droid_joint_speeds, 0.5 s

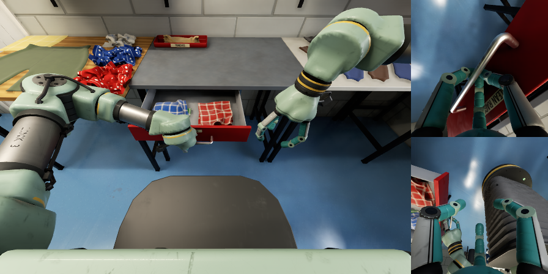R joints 119 51 -107 126 -94 92 56, 375 -193 860, -4 16 -99, -97 21 7, 59, tips 0 -37 147, 33 19 147, -32 19 147. L joints 89 25 -110 123 -162 97 137, 485 76 689, 49 0 -87, 44 86 25, 3, tips 0 7 147, 12 -7 146, -6 -4 148. Torso joints 172. Base. Head 0 52. Camera 101 -1 1201, 62 0 -79, 0 -100 0

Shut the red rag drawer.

[0.00, 0.00, 0.00, 0.00, 0.00, 0.00, 0.00, 0.59, 0.000, 0.000, 0.000, 0.000, 0.000, 0.000, 0.000, 0.000, 0.000, 0.00, 0.01, 0.01, -0.01, 0.01, -0.01, -0.01, 0.95, 0.000, -0.024, -0.017, -0.032, 0.020, -0.020, 0.031, 0.015, -0.024, 0.000, 0.000, 0.000, 0.000, 0.00, 0.00]
